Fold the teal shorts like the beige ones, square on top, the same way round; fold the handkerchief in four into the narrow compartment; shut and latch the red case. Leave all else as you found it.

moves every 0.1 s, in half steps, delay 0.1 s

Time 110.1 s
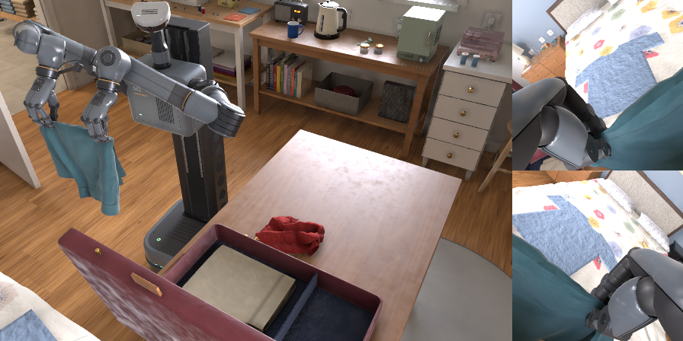C538 R336671521499600500460500409002t515534624i524551625m506553626r487548621e293638614 L380671502500600499540501592002t516467624i524449625m506448625r487451621e470664507

B572500500
B570500500
B568500500
B565500501
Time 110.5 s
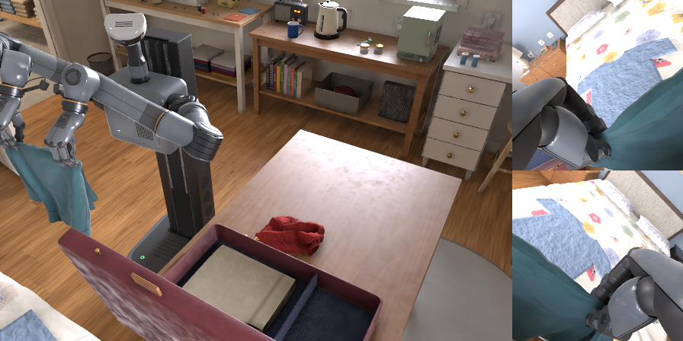C538 R322672493499600500460500409002t515534624i524551625m506553626r487548621e280638586 L366672474500600499540501592002t516467624i524449625m506448625r487451621e456664480

B562500501
B557500500
B553500500
B548500500
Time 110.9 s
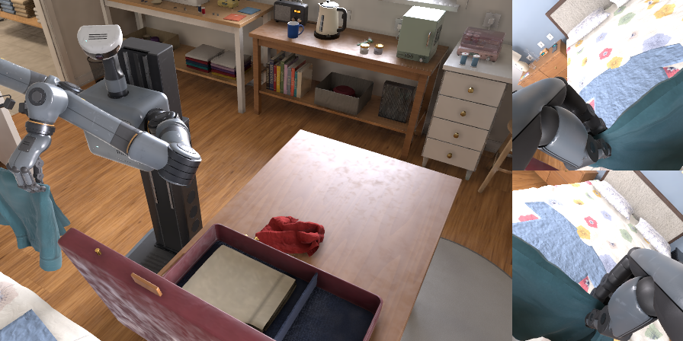C538 R310672469499600500460500408002t515534624i524551625m506553626r487548621e268638563 L354672450500600499540501592002t516467624i524449625m506448625r487451621e445664457

B542500500
B536500500
B531500500
B524500500
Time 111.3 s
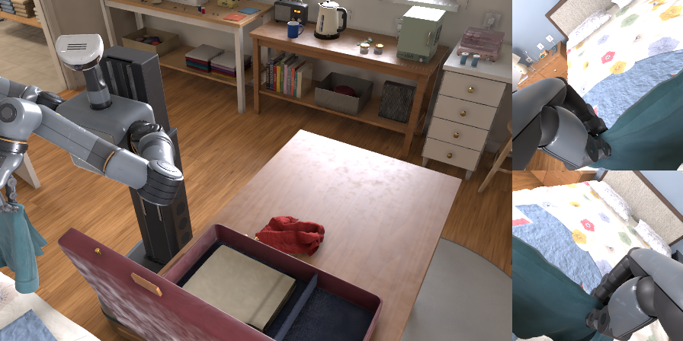C538 R302672454499600500460500408002t515534624i524551625m506553626r487548621e261638548 L346672434500600499540501592002t516467624i524449625m506448625r487451621e437664442

B517500500
B510500500
B503500501
B500500505
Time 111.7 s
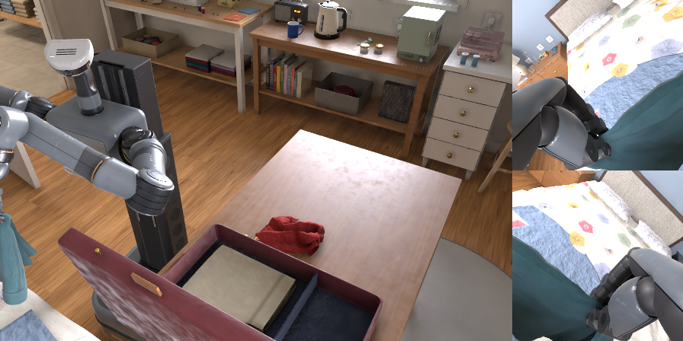C538 R299672448499600500460500408002t515534624i524551625m506553626r487548621e259638544 L343672428500600499540501592002t516467624i524449625m506448625r487451621e435664438

B500500512
B500500521
R501500496500498500500 L503500496 B500500529
B500500536
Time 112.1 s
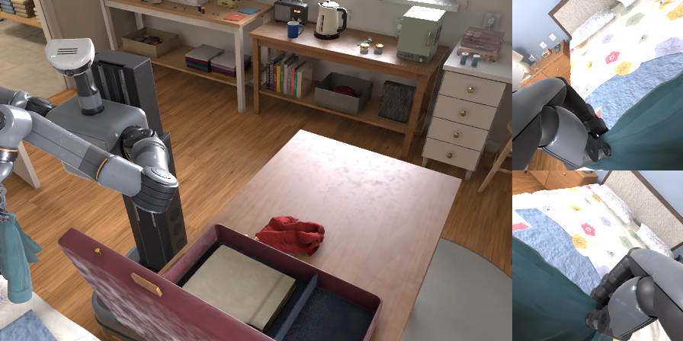C538 R303671445499600500464500407002t515534624i524551625m506553626r487548621e259638538 L349671428500600499536501593002t516467624i524449625m506448625r487451621e441664441

B500500542
R502498502 B500500548
B500500553
R502500500 L502500500 B500500559
